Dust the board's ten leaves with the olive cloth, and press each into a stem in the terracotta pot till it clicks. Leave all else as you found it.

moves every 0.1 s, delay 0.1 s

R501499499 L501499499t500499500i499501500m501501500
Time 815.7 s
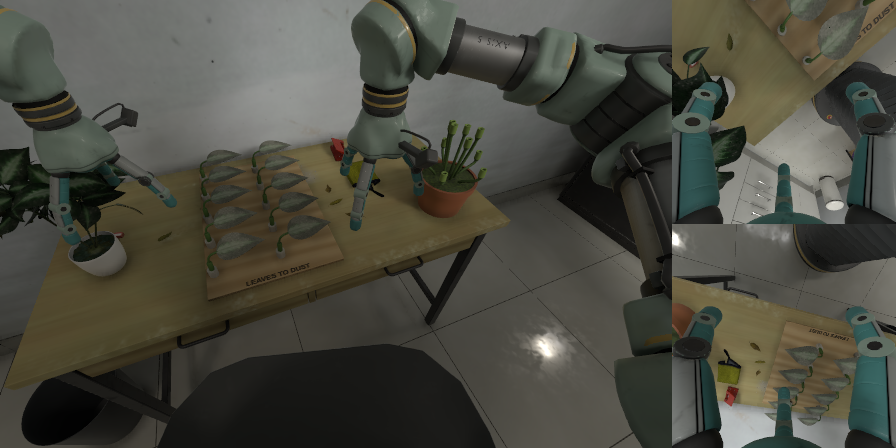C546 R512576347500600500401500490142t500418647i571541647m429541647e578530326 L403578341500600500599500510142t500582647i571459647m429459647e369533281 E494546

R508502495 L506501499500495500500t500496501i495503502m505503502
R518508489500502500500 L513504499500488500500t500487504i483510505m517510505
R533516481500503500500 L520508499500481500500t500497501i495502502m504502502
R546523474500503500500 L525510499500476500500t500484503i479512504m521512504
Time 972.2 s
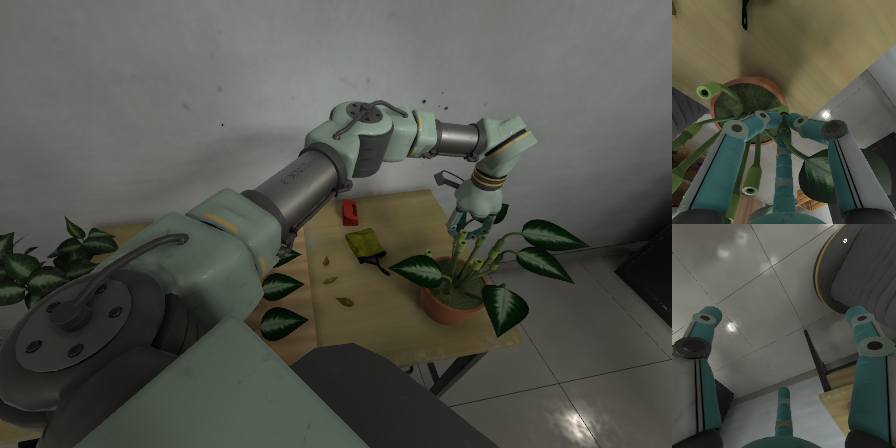C546 R615621207500600500435500576142t500418647i571541647m429541647e607549138 L570622365499600500515500599007t500511646i511495646m490495646e502552349 E540546

L498509499t501489494i486509491m514506492
Lt501487493i484509490m515507491
L497508500t501486493i482510489m517508490
L497508500t501486492i481511488m517509489
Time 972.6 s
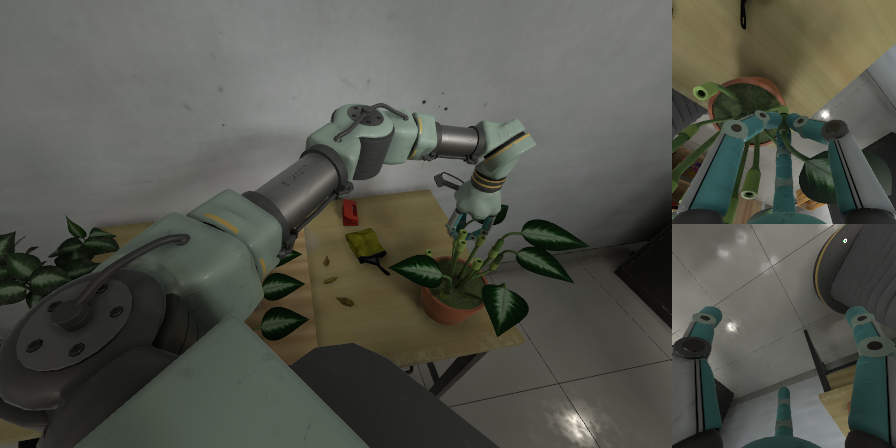C546 R615621207500600500435500576142t500418647i571541647m429541647e608549138 L571623366499600501515499599006t500511646i511495646m491495646e503553349 E540546

Lt501486492
Lt501486492
L497507499
L497502499
L497497499
L497496499500500500500
hold
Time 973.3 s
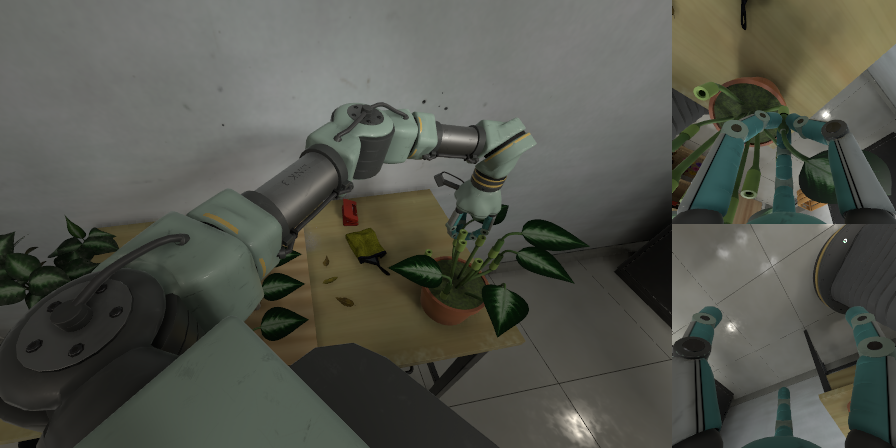C546 R615621207500600500435500576142t500418647i571541647m429541647e607549138 L570623365499600500515500599006t500511646i510495646m490495646e503552348 E540546

Lt501490495i486508492m512506493
Lt501490495m513506493
Lt501488494i484509490m515507491
Lt501486493i482510489m518509490
Lt501485492i481511488m518509488
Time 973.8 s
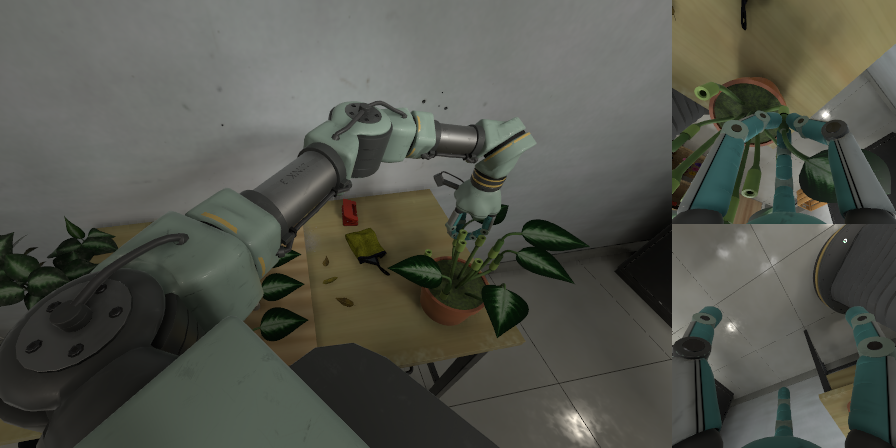C546 R615621207500600500435500576142t500418647i571541647m429541647e607549137 L570623365499600501515499599008t500512647i511494647m489494646e502552349 E540546

Lt501489495i486508492m514507492
L498498499t500496498i495503497m505502497
L498499499t500501500i501500500m499500500
L496499499500499500500t500502500i502499500m498499500
L494499498500497500500t500503500i502499500m498498500
L493499498500496500500t500503500i503498500m497498500
L494499498500495500500t500510499i508495500m492495499
L495499498i508495500m491494500
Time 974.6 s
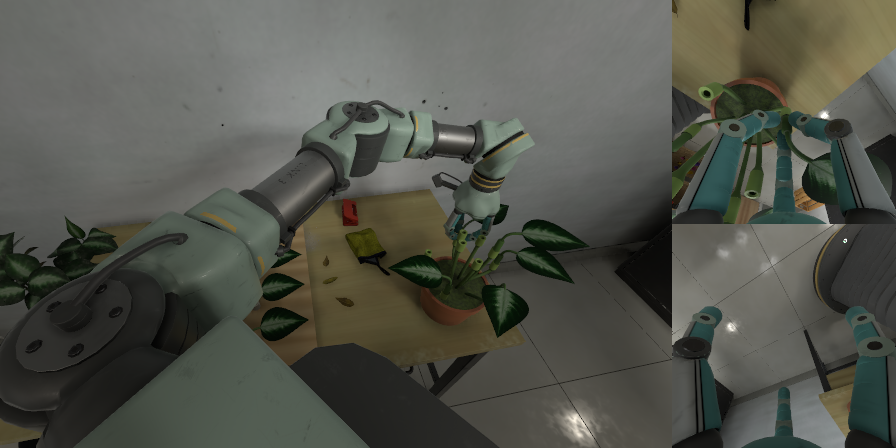C546 R615621207500600500435500576142t500418647i571541647m429541647e607549138 L569623365499600501512499599016t500516647i513493647m486492647e501552350 E540546

Lt500506500m494496500
hold
hold
L499484500
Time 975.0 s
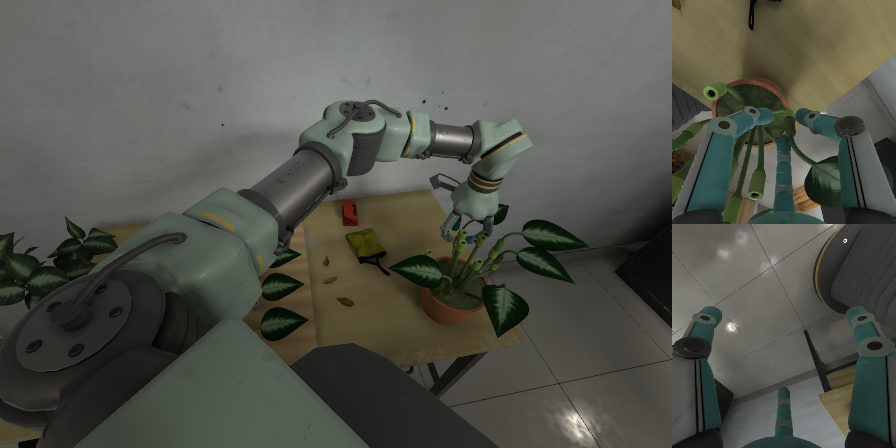C546 R615621207500600500435500576142t500418647i571541647m429541647e607549138 L568623364499600501509500600032t500524646i520489647m479488646e500552350 E540546

L498469500
L493456502500503500500
L484459505500507500500t500499500i499500500
L466478516500516500500t500499500m501501500
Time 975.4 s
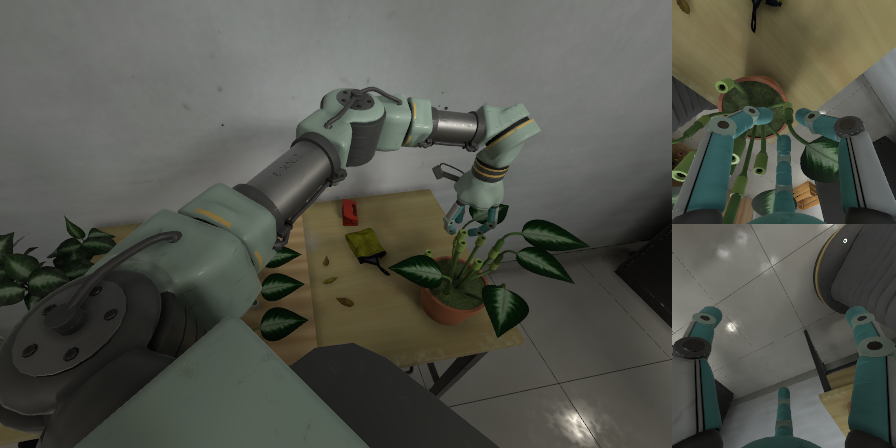C546 R615621207500600500435500576142t500418647i571541647m429541647e607549138 L568614365499600501510499599032t500524647i521488647m479488646e499546350 E540546

L447502525499524500500t500500501
L435520531499527500500t500501500
L432526532499525499500t500500499
L433527532500522499500t500499499
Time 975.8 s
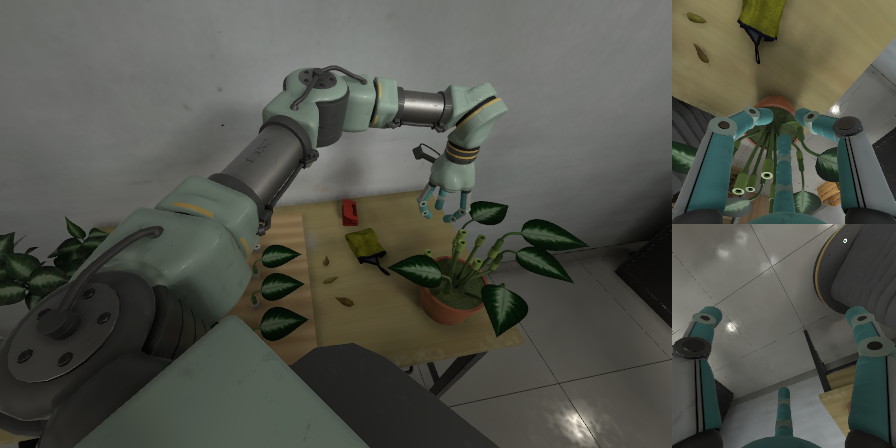C546 R615621207500600500435500576142t500418647i571541647m429541647e607549138 L549613374499600500539500592031t500524647i520488647m480488646e478544358 E540546

L434528531500521500500
L435528530500521500500
L436528530500521500500t500501500
L438527529500520500500t500497499i494503498m506503498
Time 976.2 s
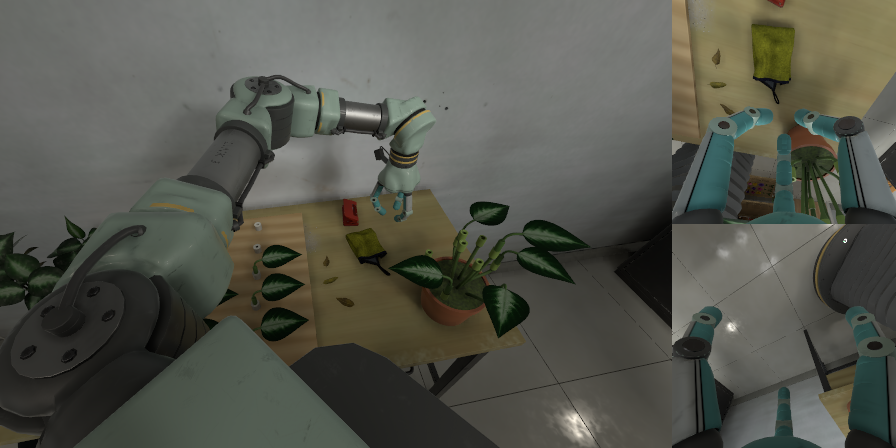C546 R616621207500600500435500576142t500418647i571541647m429541647e607549137 L528622384500600500559500580030t500523646i520488647m480489646e463548360 E540546

L443526527500520500500t500501500i499500500m501500500
L451522523500520500500t500495498i493504497m507504497
L459518519500519500500t500502501i502499501m498499501
L470512514500515500500t500498500i497502499m503502499
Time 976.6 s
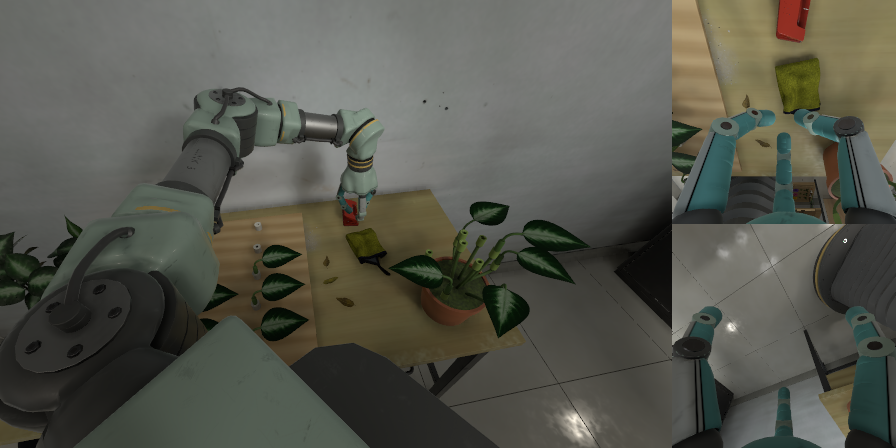C546 R616621207500600500435500576142t500418647i571541647m429541647e608549137 L508632394500600500578500563025t500522645i517490646m483490645e449552360 E540546

L478509510500510500500t500502502i504498502m497498502
L488504505
hold
hold
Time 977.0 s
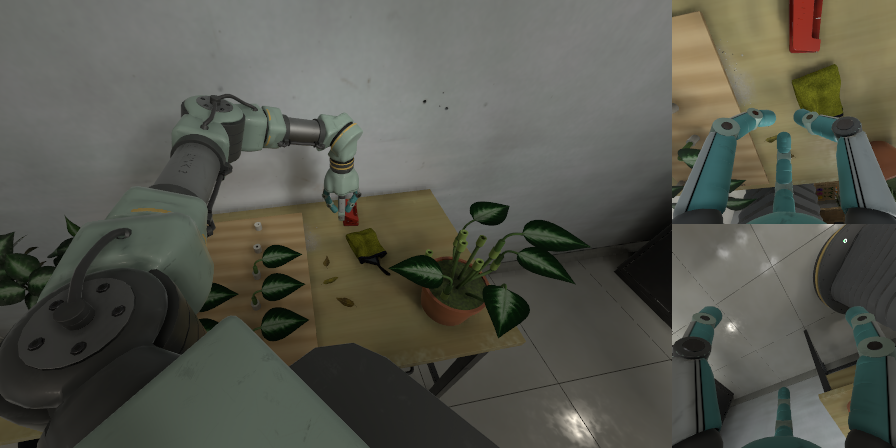C546 R616621207500600500435500576142t500418647i571541647m429541647e608549138 L498636398500600500586500551026t500522647i518490646m483490646e444554360 E540546

hold
Lm499500500
hold
L501499499
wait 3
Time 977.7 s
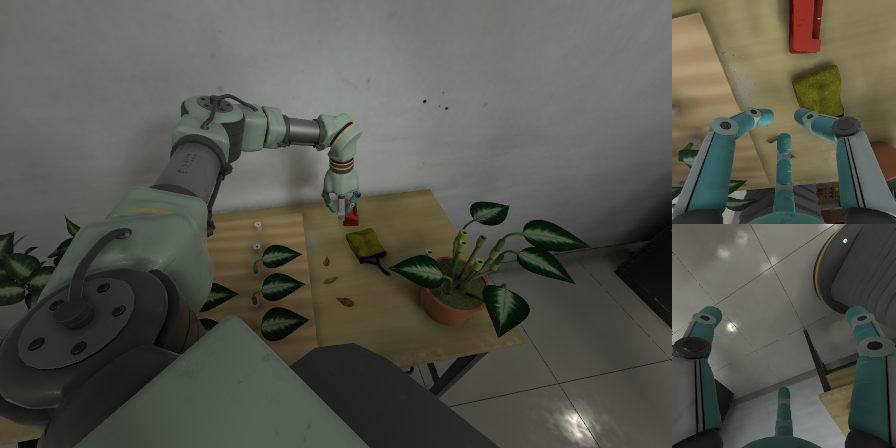C546 R616621207500600500435500576142t500418647i571541647m429541647e608549138 L499636398500600500586500551028t500522647i519489647m481489647e444554360 E540546

B500500501
B503496509
B508488525
B514480542
B518474556
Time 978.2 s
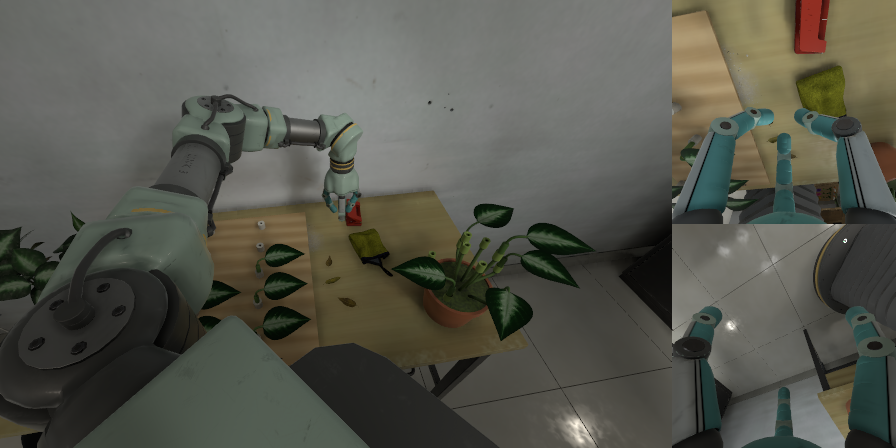C546 R616621207500600500435500576142t500418647i571541647m429541647e609549138 L500637398501600500586500551028t500522647i519489647m481489647e446554360 E540546

B521470564
B523468567
B522469565
B519474557
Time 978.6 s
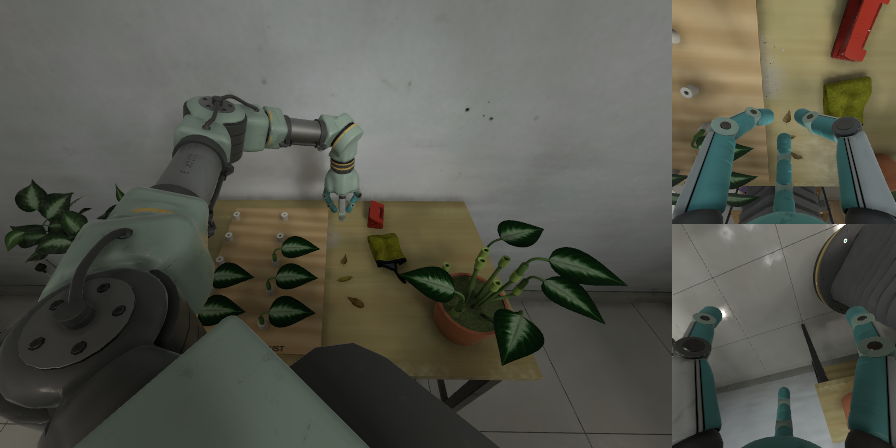C546 R616621207500600500435500576142t500418647i571541647m429541647e608549138 L499636399500600500586500551028t500522647i519489647m481489647e444554360 E540546

B514480544
B509488527
B503494513
B502493513
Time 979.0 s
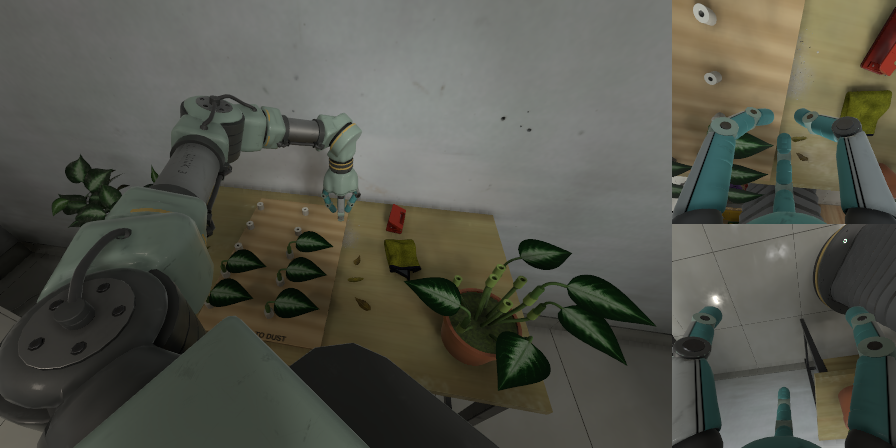C546 R615621207499600500434500576142t500418647i571541647m429541647e606549138 L498637398500600500586500551028t500522647i519489647m481489647e442554359 E540546

B503485527
B506476545
B508468558
B510463565
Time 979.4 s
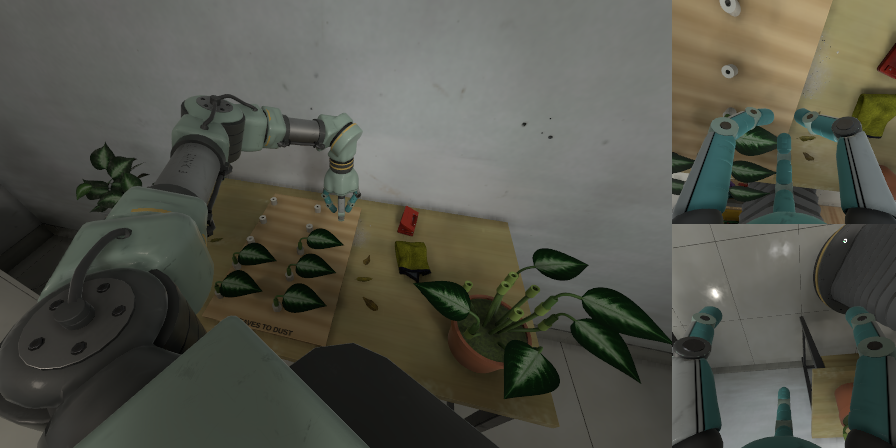C546 R616621206500600500435500576142t500418647i571541647m429541647e613549139 L500637398501600500586500551028t500522647i519489647m481489647e445554357 E540546

B511462567
B510465564
B508470556
B506478542
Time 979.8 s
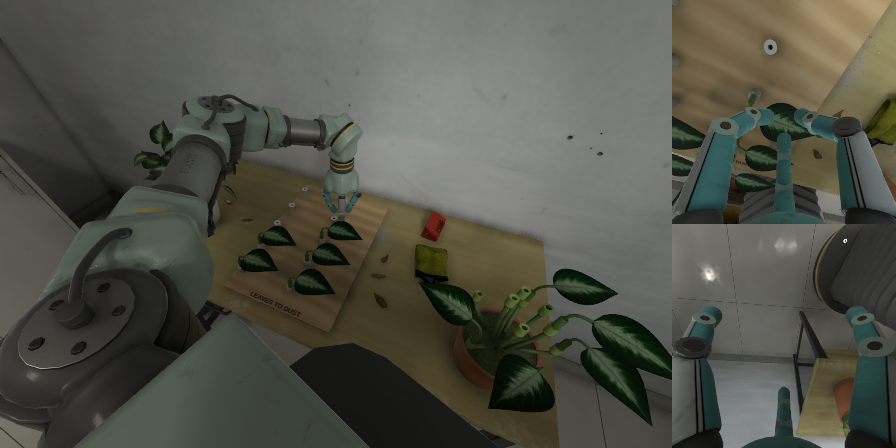C546 R615622207499600500435499576142t500418647i571541647m429541647e607549139 L499636399500600500586500551028t500522647i519489647m481489647e443554361 E540546

B504487525
hold
hold
hold
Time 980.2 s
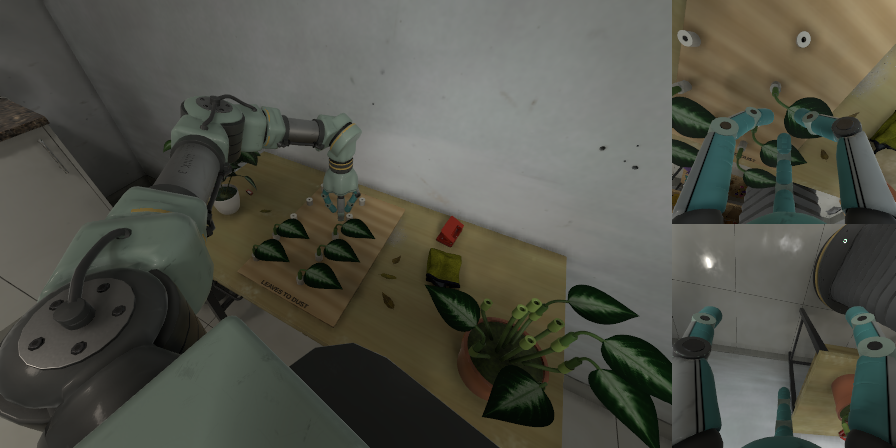C546 R615621207500600500435500576142t500418647i571541647m429541647e607549138 L498636398500600500586500551028t500522647i519489647m481489647e443554360 E540546

L499498499
hold
hold
hold
